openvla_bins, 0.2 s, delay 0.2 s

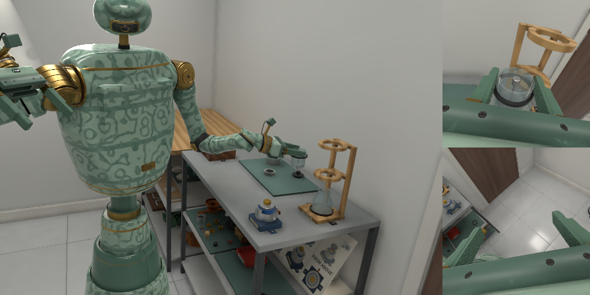R -360 -64 711, 70 72 3, -25 28 -93, 110. L 292 12 1290, 96 19 21, 13 35 -93, 55. Base. Camera 673, 5 -94 -34

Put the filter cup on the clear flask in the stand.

128 128 128 128 128 128 255 150 129 121 128 129 128 104 128 128 128
